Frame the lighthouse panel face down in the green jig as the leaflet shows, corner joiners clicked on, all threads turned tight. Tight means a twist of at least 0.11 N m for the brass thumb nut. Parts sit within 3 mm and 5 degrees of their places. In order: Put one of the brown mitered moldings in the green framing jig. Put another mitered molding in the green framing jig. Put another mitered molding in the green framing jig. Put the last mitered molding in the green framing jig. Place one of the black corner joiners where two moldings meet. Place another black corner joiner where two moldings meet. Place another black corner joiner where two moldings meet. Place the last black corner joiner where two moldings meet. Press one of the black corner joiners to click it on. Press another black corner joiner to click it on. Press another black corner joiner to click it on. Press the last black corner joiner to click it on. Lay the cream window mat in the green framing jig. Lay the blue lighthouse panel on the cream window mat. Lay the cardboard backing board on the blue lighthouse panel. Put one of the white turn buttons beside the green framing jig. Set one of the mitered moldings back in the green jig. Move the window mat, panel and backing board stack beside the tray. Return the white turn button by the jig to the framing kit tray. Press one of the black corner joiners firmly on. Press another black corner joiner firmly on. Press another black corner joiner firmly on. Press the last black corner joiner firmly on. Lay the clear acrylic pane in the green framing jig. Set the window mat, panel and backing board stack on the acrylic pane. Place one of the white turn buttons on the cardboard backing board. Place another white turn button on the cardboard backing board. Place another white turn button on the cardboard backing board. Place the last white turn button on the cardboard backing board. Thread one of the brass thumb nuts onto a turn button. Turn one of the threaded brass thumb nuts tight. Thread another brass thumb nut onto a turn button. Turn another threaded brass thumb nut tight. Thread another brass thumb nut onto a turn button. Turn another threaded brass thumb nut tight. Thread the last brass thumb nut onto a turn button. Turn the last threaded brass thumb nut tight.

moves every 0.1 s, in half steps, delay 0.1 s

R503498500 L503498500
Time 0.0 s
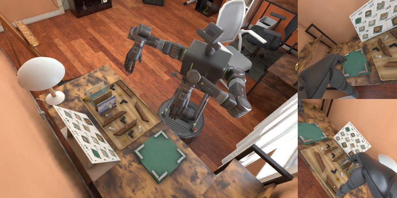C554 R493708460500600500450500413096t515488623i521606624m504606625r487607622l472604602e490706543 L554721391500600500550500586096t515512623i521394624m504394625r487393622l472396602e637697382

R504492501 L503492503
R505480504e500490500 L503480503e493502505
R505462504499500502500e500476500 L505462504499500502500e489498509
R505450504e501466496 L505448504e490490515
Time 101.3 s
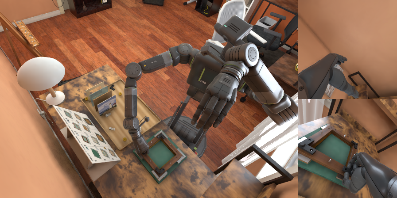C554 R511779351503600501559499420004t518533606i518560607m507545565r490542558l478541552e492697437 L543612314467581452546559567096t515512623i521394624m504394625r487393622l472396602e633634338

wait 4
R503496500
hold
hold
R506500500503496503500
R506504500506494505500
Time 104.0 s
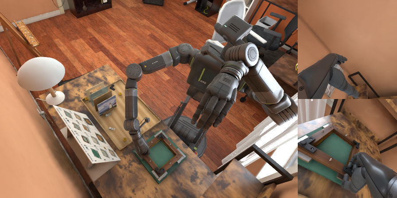C554 R511781351501600503561502421012t517528606i518566607m507545565r490542558l478541552e493697435 L543612314467581452546559567096t515512623i521394624m504394625r487393622l472396602e633634338

hold
R503462500
R503424500i500502502e486450509
R500392503i500500501m500499504r500500502l500499502e483432517
R501388508i500499500m500500506r500500504l500500503e485434524
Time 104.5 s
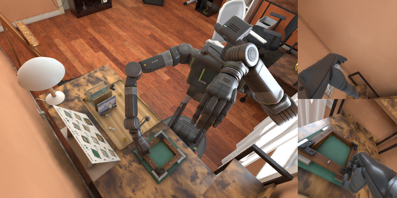C554 R511774350500600503561502421013t517528606i517567608m507545565r490542558l478541552e491693437 L543612314467581452546559567096t515512623i521394624m504394625r487393622l472396602e633634338

R490390526500506500500t500499501m500500506r500499503l500499504e482438542
R478404547500512500500i500500499m500500505r500500502e479446567
R464434575500520500500i500501500r500500502e479458588
R455462594500526500500t500499500r500500502l501500502e483470607
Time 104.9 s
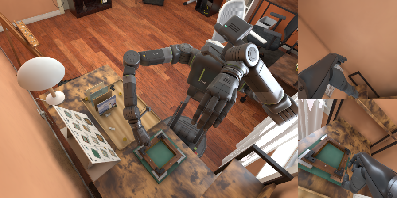C554 R508751357500600503557502418013t517527606i517567607m507544573r490541562l478540556e486678450 L543612314467581452546559567096t515512623i521394624m504394625r487393622l472396602e633634338

R450482603500528500500m499500501r500500502e490484618
R449492604500528500500r500500502l500500502e498494615
R449498604500528500500m500500501r500500502e506504614
R450498603500528500500e513502612
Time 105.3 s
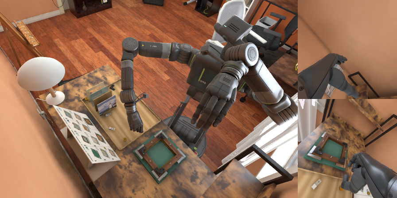C554 R498748377501600502540502408014t517526606i517568608m506544574r490541564l478540558e486676474 L543612314467581451546559567096t515512623i521394624m504394625r487393622l472396602e633634338

R449500604500530500500r500499501l501499501
R450498603500530500500r500499501
R449498604500528500500
R449498604500528500500
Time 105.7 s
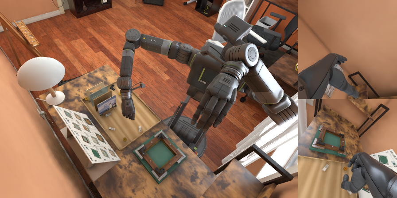C554 R487748398501600501520501402014t517526606i517568608m506544574r490540566l479539559e492678497 L543612314467581452546559567096t515512623i521394624m504394625r487393622l472396602e633634338

R448498606502528501500
R449498604502528501500
R449498604502530501500
R449498604500530500500
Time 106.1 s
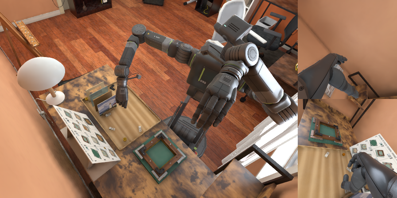C554 R477748419501600501501501400014t517526606i517568608m506544574r490540566l479539560e502682515 L543612314467581451546559567096t515512623i521394624m504394625r487393622l472396602e633634338

R449498604500530500500e561520567
R449498604500528500500e558520558
R449498601502528501500e553522546
R449498604502530501500
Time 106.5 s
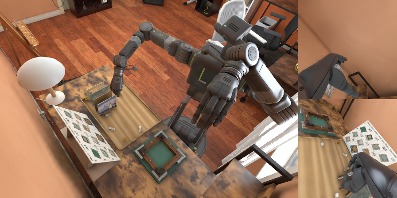C554 R466748440501600500480500402014t517526606i517568608m506544574r490540566l479539560e514686527 L543612314467581451546559567096t515512623i521394624m504394625r487393622l472396602e633634338

R449498601500530503500
R450500603500528500500
R450510600500528500500
R450524594500526500500e525516514
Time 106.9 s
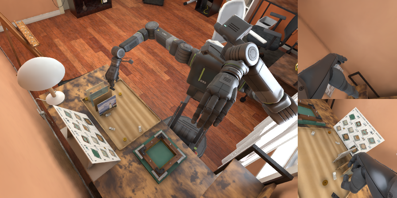C554 R457748459500600500463500407014t517526606i517568608m506544574r490540566l479539560e521688532 L543612314467581451546559567096t515512623i521394624m504394625r487393622l472396602e633634338

R460554576502522501500
R472580553502516501500
R486604528
R495608509
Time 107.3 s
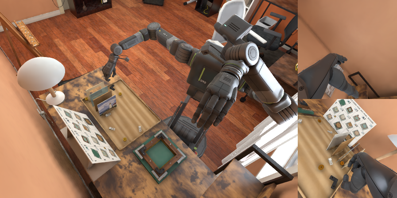C554 R448761476501600500448500414014t517526606i517568608m506544574r490540566l479539560e523692533 L543612314467581451546559567096t515512623i521394624m504394625r487393622l472396602e633634338

R500598500
R501578498
R501546498
hold
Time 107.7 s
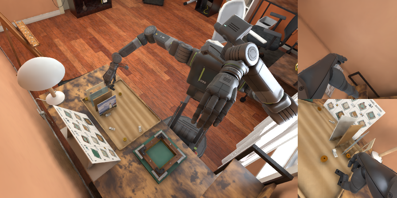C554 R448779476501600500448500415014t517526606i517568608m506544574r490540566l479539560e520695530 L543612314467581451546559567096t515512623i521394624m504394625r487393622l472396602e633634338

R503500500
hold
hold
hold
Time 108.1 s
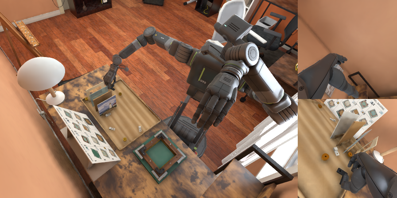C554 R448781476500600500448500415014t517526606i517568608m506544574r490540566l479539560e519696529 L543612314467581451546559567096t515512623i521394624m504394625r487393622l472396602e633634338

hold
R500496497500502500500
hold
hold
R501498498
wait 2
R504514498
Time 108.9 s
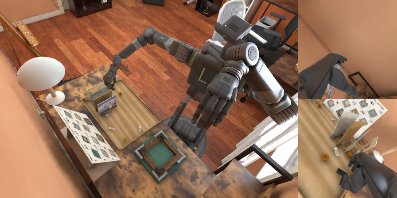C554 R448781476500600500447500415014t517526606i517568608m506544574r490540566l479539560e519696529 L543612314467581451546559567096t515512623i521394624m504394625r487393622l472396602e633634338

R507526498e508530497
R506526500e535582496
R504522498e550614488
R504522498e537594482
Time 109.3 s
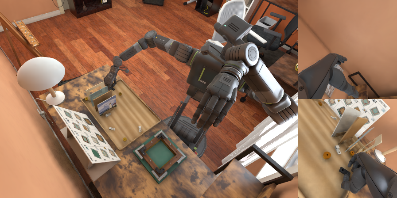C554 R449786476500600500447500415014t517526606i517568608m506544574r490540566l479539560e521703529 L543612314467581451546559567096t515512623i521394624m504394625r487393622l472396602e633634338

R503518497e516548485
R501514498
R501508498
hold
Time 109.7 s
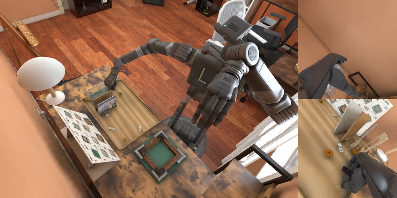C554 R449790476500600500447500415014t517526606i517567607m506544574r490540566l479539560e526716526 L543612314467581451546559567096t515512623i521394624m504394625r487393622l472396602e633634338

hold
Rt500504500i500496500
Rt500505500
Ri500495500
Ri500496500
